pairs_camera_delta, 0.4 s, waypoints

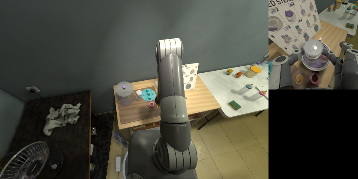R 363 44 989, 59 -13 80, 70 57 -42, 52, tips 0 -39 175, 30 94 177, 0 35 178, -30 97 176. Camera 1034, 0 -57 -82

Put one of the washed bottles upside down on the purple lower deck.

position x=+0 y=+18 z=+25 rotation rx=+0.1 ry=+0.0 rz=+0.0 grip=-15 thumb thumb_x=+0 thumb_y=+19 thumb_z=-5 index index_x=+0 index_y=+0 index_z=+0 middle middle_x=+0 middle_y=-29 middle_z=-9 ring ring_x=+0 ring_y=-1 ring_z=+0
